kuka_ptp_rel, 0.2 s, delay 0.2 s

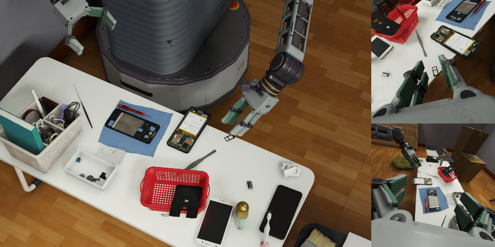R joints 11 20 -29 115 -117 63 -37, 491 55 263, 21 86 -47, 96 -26 -6, 112. L joints -26 29 24 99 75 -58 118, 448 474 58, 59 -39 -70, -55 -84 1, 36. Torso joints 97. Camera 1414 900 1558, -49 -30 -82, -48 87 -3

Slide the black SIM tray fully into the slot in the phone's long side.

L: PTP_REL {A1 1.33, A2 -0.11, A3 -1.20, A4 -1.59, A5 -0.17, A6 0.53, A7 -1.25}
L: GRIP(23.2)
